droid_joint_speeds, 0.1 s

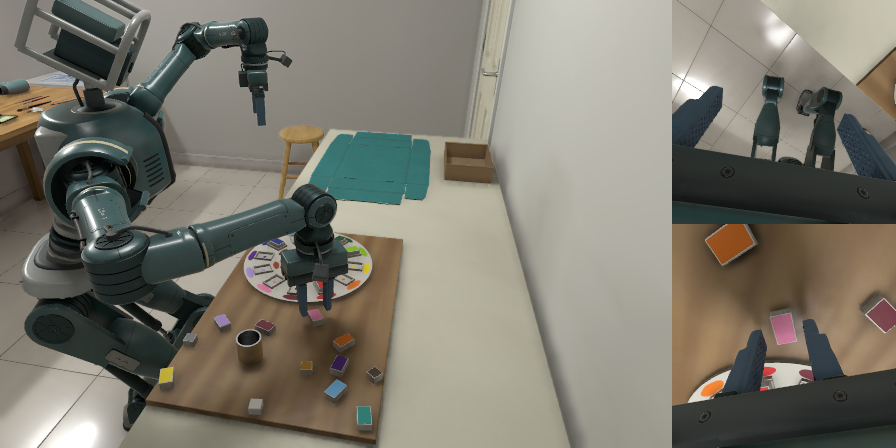R joints 98 77 -95 99 -88 92 -77, 423 -434 49, 0 0 -100, -99 -15 0, 36. L joints 134 37 -103 101 -54 98 -117, 391 144 251, 0 0 -100, 0 -100 0, 110. Torso joints 256. Base. Camera 290 -1117 607, 21 85 -48, 97 -24 1

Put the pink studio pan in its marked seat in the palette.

[-0.10, 0.00, -0.04, 0.01, -0.04, -0.14, 0.00, 0.67, 0.00, 0.00, 0.00, 0.00, 0.00, 0.00, 0.00, 0.00, 0.000, 0.000, 0.000, 0.00]
